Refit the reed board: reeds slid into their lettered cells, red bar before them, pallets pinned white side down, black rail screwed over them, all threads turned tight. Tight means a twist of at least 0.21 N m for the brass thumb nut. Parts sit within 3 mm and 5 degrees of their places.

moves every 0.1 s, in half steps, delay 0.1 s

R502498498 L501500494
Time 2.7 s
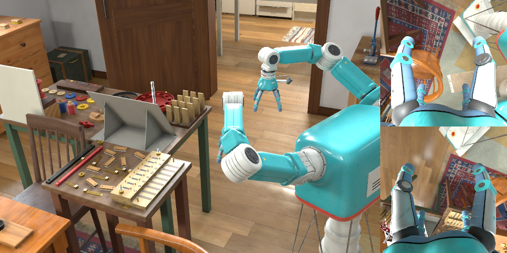C530 R575718669499600500422499437126t500427623i572500623m500572623r428500623e643677690 L532726586500600499578501563126t500573623i573500623m500427623r427500623e533689515

R510498505
R525498516500498500500
R543496530500494500500
R558496539500488500500
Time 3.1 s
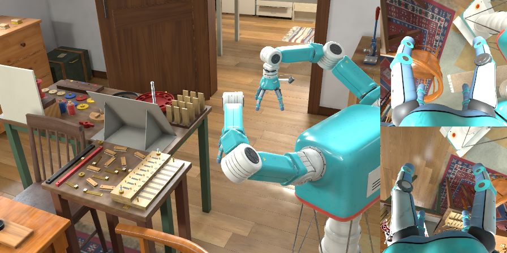C530 R578718671499600500423499436126t500427623i572500623m500572623r428500623e646677692 L532726586500600499578501563126t500573623i573500623m500427623r427500623e533689515

R575496550500480500500e567502554
R587498557500472500500e581504557
R595500558500468500500
R597504556500468498500
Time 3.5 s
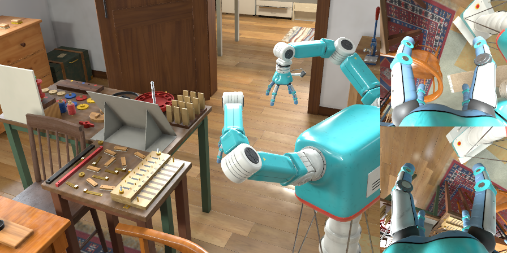C530 R595718683499600500435499424126t500427623i572500623m500572623r428500623e661677704 L532726586500600499578501563126t500573623i573500623m500427623r427500623e533689515

R597506554500466498500 L499498492
R599506552500466498500e595522536
R601508549500466500500e601522527
R602510543500466500500e600528521
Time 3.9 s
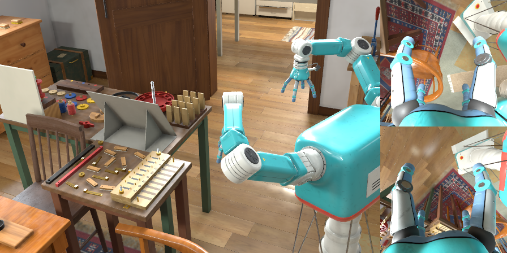C530 R617721695500600500456500410126t500427623i572500623m500572623r428500623e682682714 L532726586500600499578501563126t500573623i573500623m500427623r427500623e533689515

R604514541500466498500e602530513
R604518539500466498500e605530503
R603518533500468500500
R603520529500468500500
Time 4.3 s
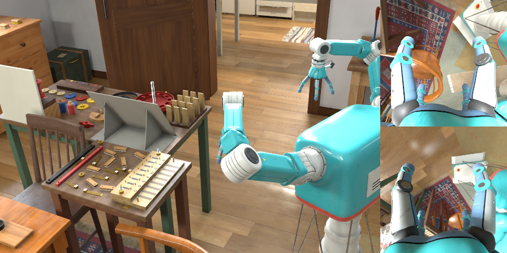C530 R639725705500600500480500402126t500427623i572500623m500572623r428500623e706688717 L532726586500600499578501563126t500573623i573500623m500427623r427500623e533689515

R590520522502474498500
R576518516502482498500
R557512509500490500500
R541508507
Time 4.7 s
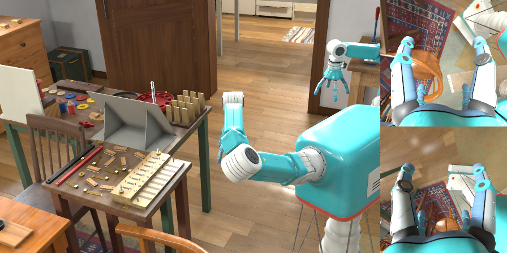C530 R658729710500600500497500400126t500427623i572500623m500572623r428500623e726693712 L532726586500600499578501563126t500573623i573500623m500427623r427500623e533689515

R524504502
hold
hold
hold
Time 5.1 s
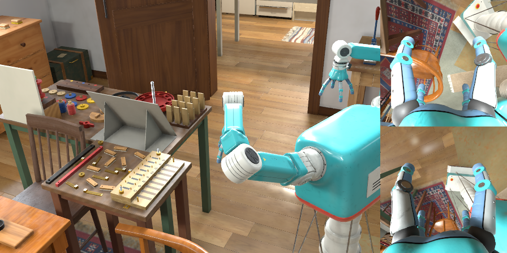C530 R662731710500600500498500400126t500427623i572500623m500572623r428500623e733695709 L532726586500600499578501563126t500573623i573500623m500427623r427500623e533689515

hold
hold
R500494496
hold
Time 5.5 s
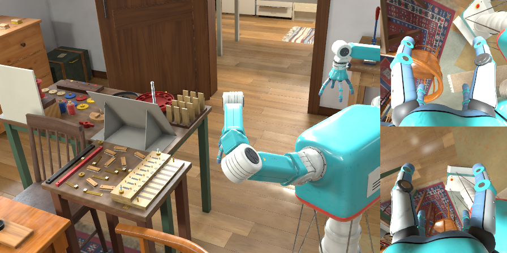C530 R662731710500600500498500400126t500427623i572500623m500572623r428500623e733695709 L532726586500600499578501563126t500573623i573500623m500427623r427500623e533689515

hold
R502496496
hold
hold
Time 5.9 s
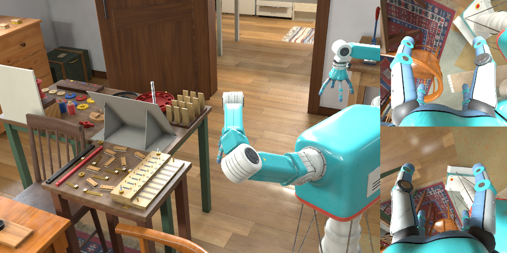C530 R662730710500600500498500400126t500427623i572500623m500572623r428500623e733694709 L532726586500600499578501563126t500573623i573500623m500427623r427500623e533689515

R500492496 L501494494
R500484496e492492505 L501486494e496490502
R500476498e493484507 L501478494e494482503
R500470498e495478506 L499472494e500468500
